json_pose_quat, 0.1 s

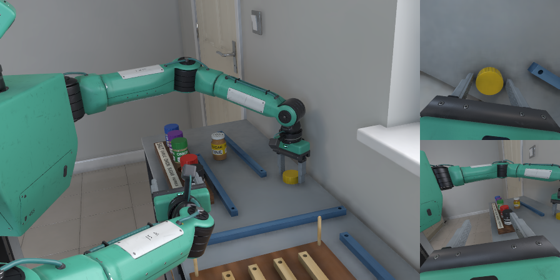R 445 20 201, -37 93 -1, 93 37 0, 84. L 705 398 19, 0 1 -100, -74 67 1, 70. Base. Camera 698 -781 639, -19 91 -38, 98 17 -9
{"right": {"position": [0.445, 0.020, 0.201], "rotation": [0.584, -0.399, -0.588, -0.393], "gripper": 0.084}, "left": {"position": [0.705, 0.398, 0.019], "rotation": [0.004, -0.406, 0.914, 0.005], "gripper": 0.070}, "base": [0.000, 0.000, 0.000]}

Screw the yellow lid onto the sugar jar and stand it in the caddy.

{"right": {"position": [0.445, 0.020, 0.200]}, "left": {"position": [0.705, 0.399, 0.019], "rotation": [0.005, -0.406, 0.914, 0.001], "gripper": 0.032}, "base": [0.000, 0.000, -0.001]}
